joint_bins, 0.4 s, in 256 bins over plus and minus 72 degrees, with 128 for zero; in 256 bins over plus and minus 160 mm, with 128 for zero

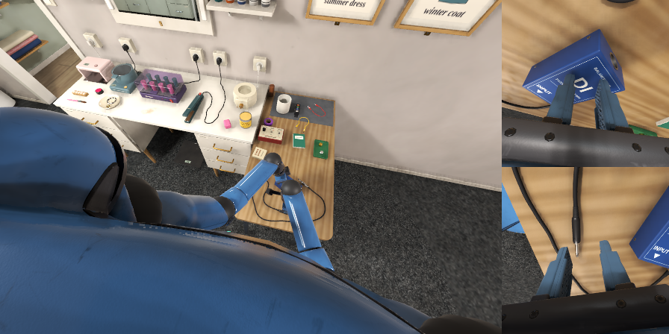R joints -32 3 86 -6 -90 110, 397 -40 786, 4 -10 -99, 98 21 1, 37. L joints -17 15 66 17 -66 -50, 534 14 781, 18 -34 -92, 88 47 0, 29. Torso joints 748. Base. Camera 84 25 1656, 45 18 -87, 38 -93 0

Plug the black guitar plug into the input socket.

124 129 126 127 124 149 110 128 128 128 128 128 128 79 128 128 128 128
